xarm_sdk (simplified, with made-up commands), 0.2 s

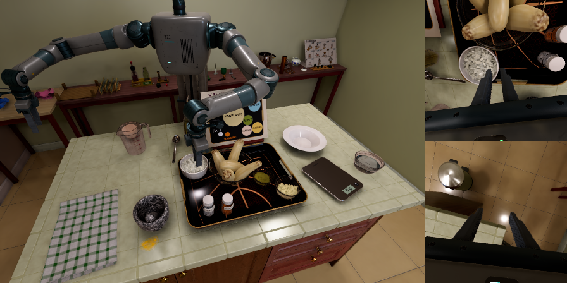R 521 -694 152, 7 -14 -99, -88 -48 0, 64. L 670 177 153, -11 -6 -99, 88 46 -13, 20. Base. Camera 1266 322 777, -76 -10 -65, -12 99 -1
right.set_servo_cartesian([521.5, -693.8, 152.5, 179.8, -8.9, -61.0])
right.set_gripper_position(425)
left.set_servo_cartesian([669.9, 177.2, 153.1, -172.7, 0.1, 117.9])
left.set_gripper_position(132)
base.move(0.0, 0.0, 0.0)

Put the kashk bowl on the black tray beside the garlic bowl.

right.set_servo_cartesian([521.4, -693.7, 152.6, 179.9, -8.9, -61.0])
left.set_servo_cartesian([668.9, 177.3, 209.4, -175.2, 0.3, 117.9])
base.move(0.1, 0.0, 0.0)
